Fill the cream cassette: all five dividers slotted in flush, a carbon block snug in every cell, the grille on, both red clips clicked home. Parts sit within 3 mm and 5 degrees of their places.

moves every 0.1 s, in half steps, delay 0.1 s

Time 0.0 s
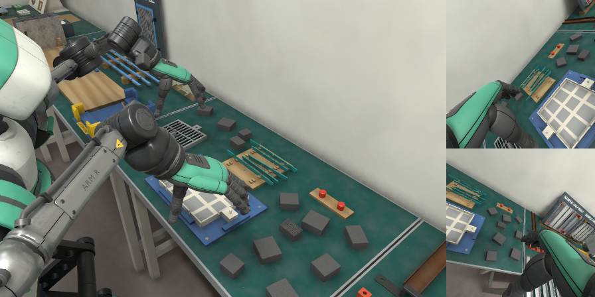C535 R487609365501600500594499534096t515488623i521606624m504606625r487607622l472604602e440566273 L468610456500600500406500466096t515512623i521394624m504394625r487393622l472396602e392594506

hold
B503501503
B511505509
B520509516
R505502506 L505504506 B525511520
B523510519
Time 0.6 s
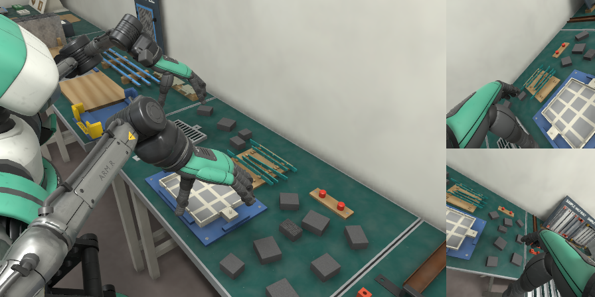C535 R491609371501600500593499536096t515488623i521606624m504606625r487607622l472604602e445566278 L470610462500600500407500463096t515512623i521394624m504394625r487393622l472396602e392594510

B515507513
hold
hold
hold
hold
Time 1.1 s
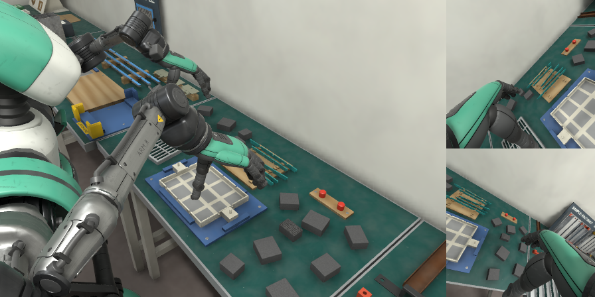C535 R496609379501600500592499539096t515488623i521606624m504606625r487607622l472604602e454566286 L471610469500600500408500460096t515512623i521394624m504394625r487393622l472396602e392594515

hold
hold
hold
hold
hold
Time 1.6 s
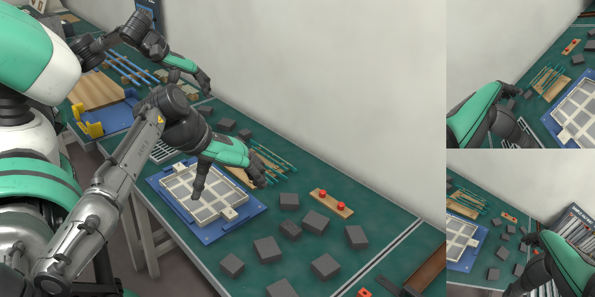C535 R496609379501600500592499539096t515488623i521606624m504606625r487607622l472604602e454566286 L472610469500600499408500460096t515512623i521394624m504394625r487393622l472396602e392594515

hold
R500498500 L500498500
R498486499e487478501 L498486499e510510497
R497468498501500498500e476446502 L497468498501500498500e517512490
R496454499e469418505 L497452498e519506484
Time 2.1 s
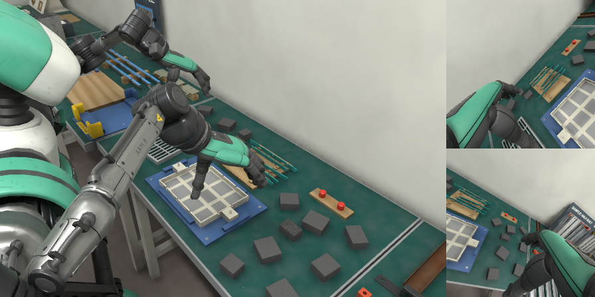C535 R496608379501600500592499539096t515488623i521606624m504606625r487607622l472604602e453565286 L472609469500600499408500460096t515512623i521394624m504394625r487393622l472396602e393594515

R497452500e472412507 L498450499e514498481
R500464500e480426510 L500464500e514504481
R504482501499500502500e489452509 L503484502e517520483
R504498501e495478506 L506500502499500502500e517528487
Le509520494
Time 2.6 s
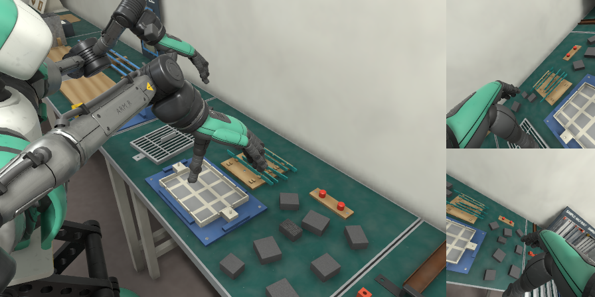C535 R496599379501600500592499539096t515488623i521606624m504606625r487607622l472604602e447546287 L471600469500600500408500460096t515512623i521394624m504394625r487393622l472396602e397596510

hold
hold
hold
R500498500
R505498496500502500500
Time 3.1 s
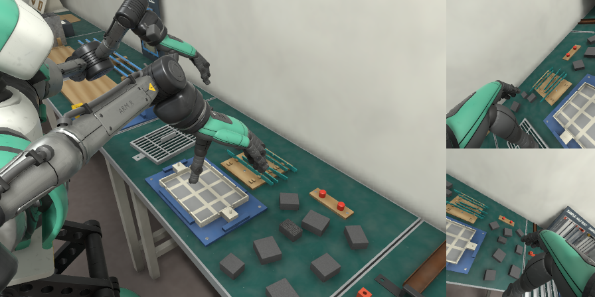C535 R496599379501600500592499539096t515488623i521606624m504606625r487607622l472604602e447546288 L472600469500600499408500460096t515512623i521394624m504394625r487393622l472396602e398598510

R511498488501504498500
R518496479504506498500e489510487
R524496470504508498500e485512484
R529494464504510498500e484516481
R533496458504512498500e485526477
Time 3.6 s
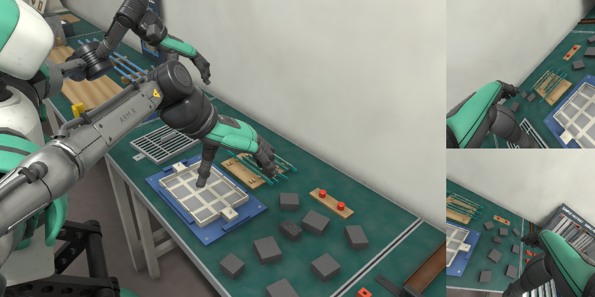C535 R500599375502600502594497535096t515488623i521606624m504606625r487607622l472604602e445548285 L472600469500600499408500460096t515512623i521394624m504394625r487393622l472396602e399598510

R538498451505512496500e483530473
R540504445507512498500e481534471
R540508442507512498500e483538473
R538514444507512500500
R538520448507512500500e490548476
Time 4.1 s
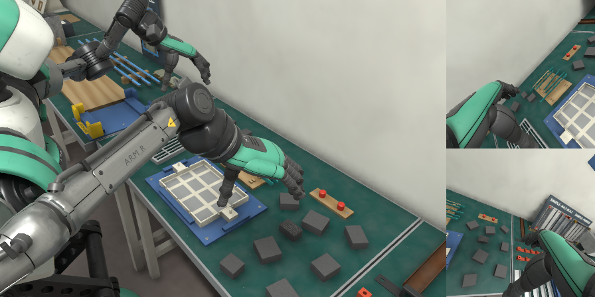C535 R510599362504600508597494524096t515488623i521606624m504606625r487607622l472604602e441556278 L472600469500600499408500460096t515512623i521394624m504394625r487393622l472396602e399598510

R536526454507510500500e494552478
R531534461506506502500e500554483
R530542470505502504500e508558486
R527546480503500502500e514560491
R523550492502498501500e518556496
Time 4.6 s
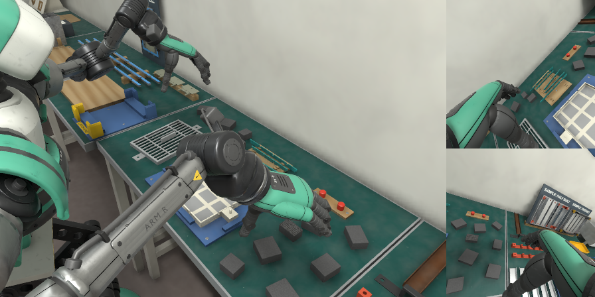C535 R519608352503599514598494519096t515488623i521606624m504606625r487607622l472604602e440569273 L472600469500600499408500460096t515512623i521394624m504394625r487393622l472396602e399598510

R520550503500494503500e523548502
R519550511498492503500e530542507
R517548517496490502500e531536508
R514546522494490501500e532532511
R511540525493488500500
